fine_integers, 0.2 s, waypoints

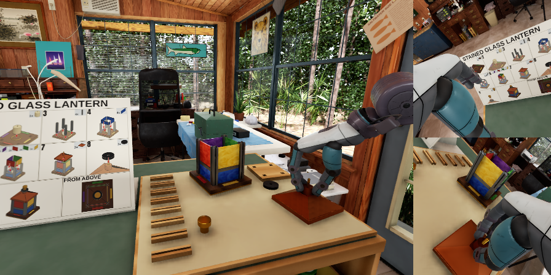R 564 -453 64, 5 1 -100, 98 19 5, 13, tips 21 41 153, 34 76 154, 8 74 154. L 740 171 348, 0 0 -100, -100 0 0, 119, tips 22 14 152, 30 -130 154, 6 -130 154. Base. Camera 319 20 311, 79 -55 -26, -57 -82 0
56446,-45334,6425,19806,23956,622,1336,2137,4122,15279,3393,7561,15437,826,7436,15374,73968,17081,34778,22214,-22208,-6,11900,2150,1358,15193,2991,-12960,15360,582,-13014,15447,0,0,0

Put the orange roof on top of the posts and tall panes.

56448,-45331,6523,19807,23953,620,0,2250,5657,14783,3223,6649,15163,797,6739,15081,73995,17042,34814,22213,-22208,-4,11900,2150,1358,15193,2991,-12960,15360,582,-13014,15447,39,46,8
